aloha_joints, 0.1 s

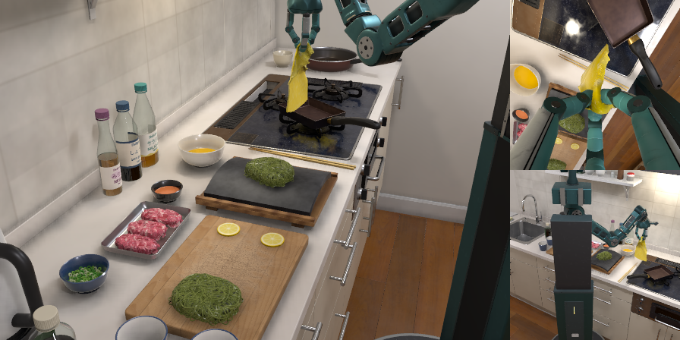R joints 71 43 97 20 -102 159, 288 -480 318, 1 -4 -100, -78 63 -3, 3, tips 0 -8 154, 9 5 152, -10 6 153. Torso joints 811. Base. Camera 722 943 681, -18 -87 -45, -98 21 0
[1.232, 0.747, 1.697, 0.351, -1.776, 2.770, 0.02, 0.000, -0.008, 0.154, 0.009, 0.005, 0.152, -0.010, 0.006, 0.153, 0.811, 0.000, 0.000, 0.000]

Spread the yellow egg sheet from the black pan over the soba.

[1.151, 0.724, 1.763, 0.416, -1.870, 2.754, 0.00, 0.000, 0.004, 0.147, -0.002, -0.001, 0.146, 0.002, -0.001, 0.146, 0.811, 0.000, 0.000, 0.000]
